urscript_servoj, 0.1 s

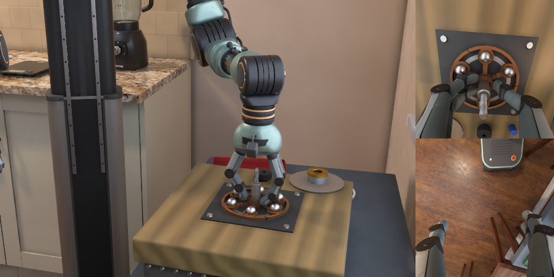R joints 13 -8 98 -8 -111 -91, 478 -197 206, 0 0 -100, 0 100 0, 126, tips 0 -75 146, 12 74 147, -12 74 147. L joints 17 15 77 14 -93 61, 507 345 124, 1 0 -100, -43 -90 0, 24, tips 0 22 146, 12 -19 146, -12 -19 146. Torso joints 886. Base. Camera 1406 94 561, -93 16 -33, 17 99 1
servoj([0.2308, -0.1322, 1.7165, -0.1385, -1.9455, -1.5913]) # right
rq_move(0) # right
set_thumb([0.000, -0.075, 0.146]) # right
set_index([0.012, 0.074, 0.147]) # right
set_middle([-0.012, 0.074, 0.147]) # right
servoj([0.2905, 0.2572, 1.3420, 0.2470, -1.6308, 1.0694]) # left
rq_move(206) # left
set_thumb([0.000, 0.022, 0.146]) # left
set_index([0.012, -0.019, 0.146]) # left
set_middle([-0.012, -0.019, 0.146]) # left
set_torso([0.886])
set_base([0.000, 0.000, 0.0000])

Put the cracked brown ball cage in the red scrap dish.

servoj([0.2315, -0.1327, 1.7156, -0.1392, -1.9457, -1.5914]) # right
servoj([0.2919, 0.2575, 1.3359, 0.2493, -1.6294, 1.0692]) # left
rq_move(240) # left
set_thumb([0.000, 0.004, 0.139]) # left
set_index([0.012, -0.007, 0.142]) # left
set_middle([-0.012, -0.008, 0.142]) # left
set_base([0.000, 0.000, -0.0001])
